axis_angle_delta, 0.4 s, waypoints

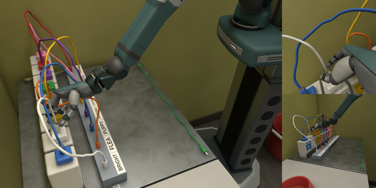R 789 336 219, 41 78 -47, 89 -46 1, 11, tips 16 28 125, 15 65 125, 6 44 73. Base. Camera 636 862 726, -13 -76 -64, -99 16 1

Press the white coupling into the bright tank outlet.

position: 0.0 0.0 0.0; rotation: 0.53 0.02 0.85 0.1; gripper: 0.4; thumb: -0.1 0.5 0.0; index: 0.0 -0.3 0.1; middle: 0.0 0.0 0.0
base: 0.0 0.0 0.0
